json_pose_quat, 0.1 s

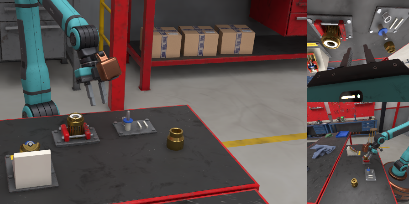R 572 -7 127, 49 -1 -87, 1 100 -1, 34. Camera 1955 -809 865, -73 54 -42, 57 82 6
{"arm": {"position": [0.572, -0.007, 0.127], "rotation": [0.252, 0.004, 0.968, -0.004], "gripper": 0.034}}

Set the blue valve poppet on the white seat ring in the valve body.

{"arm": {"position": [0.576, 0.062, 0.124], "rotation": [0.250, -0.057, 0.966, 0.014]}}
